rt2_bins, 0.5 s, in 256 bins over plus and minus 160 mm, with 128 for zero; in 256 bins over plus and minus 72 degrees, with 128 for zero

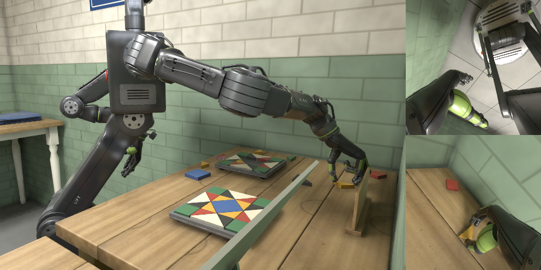R 567 -385 847, 0 0 -100, 86 -50 0, 39, tips 15 20 124, 24 74 125, 6 74 125, -10 40 66, -22 39 60. L -63 192 755, -86 -22 -46, -39 -32 87, 96, tips 15 12 123, 21 -106 124, 4 -106 125, -13 -107 122, -28 -104 102. Base. Camera -24 -1025 1135, 25 94 -21, 97 -26 0

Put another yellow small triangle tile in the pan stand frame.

0 128 127 121 128 128 128 172 128 132 128 127 127 128 128 126 128 128 128 127 129 128 126 128 128 128 128 128 128 0 128 128 128 128 128 128 128 128 128 128 128 128 128 128 128 128 128 128
